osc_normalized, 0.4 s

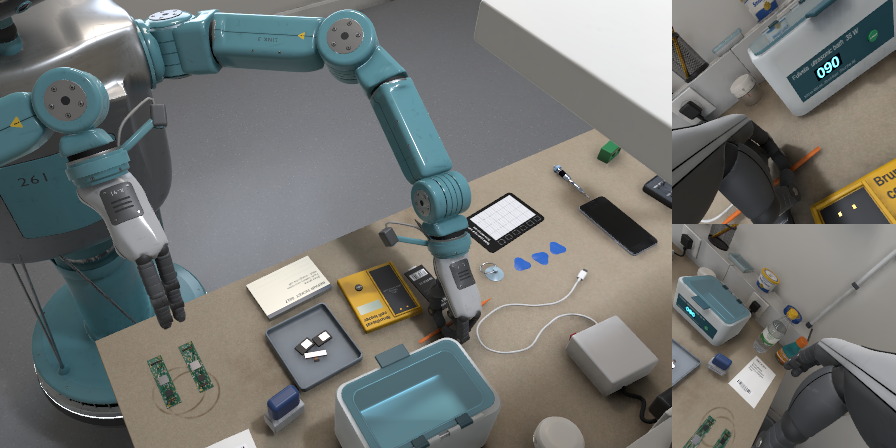R 565 51 253, 0 0 -100, 100 0 0, 96, tips 15 -12 123, 21 106 124, 4 106 125. L 675 436 -1, -1 -12 -99, -100 0 2, 0, tips 18 -38 106, 19 -53 108, 6 -45 63. Camera 1069 -4 846, -59 35 -73, 50 86 1

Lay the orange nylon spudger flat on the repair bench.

[0.000, 0.000, 0.000, 0.000, 0.000, 0.000, -1.00, 0.000, 0.000, 0.000, 0.000, 0.000, 0.000, 0.000, 0.000, 0.000, 0.000, 0.000, -0.026, 0.000, 0.000, 0.000, 1.00, 0.000, 0.000, 0.000, 0.000, 0.000, 0.000, 0.000, 0.000, 0.000]
